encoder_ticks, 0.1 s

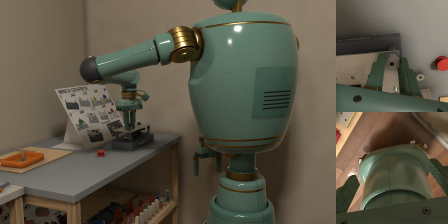R joints 4 2 -42 90 35 -107 76, 282 -39 683, 0 0 -100, 0 -100 0, 110. L joints 63 63 -75 117 101 -100 102, 395 295 906, 0 0 -100, -32 95 0, 21. Torso joints 363. Base. Camera -1004 871 1202, 87 -47 -15, -48 -88 0
2099,2070,1565,3075,2441,834,2917,110,2763,2763,1190,3376,3194,911,3213,21,363,0,0,2048

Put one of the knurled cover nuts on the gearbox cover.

2099,2070,1565,3076,2441,833,2917,110,2749,2760,1206,3375,3195,903,2877,0,363,0,0,2048
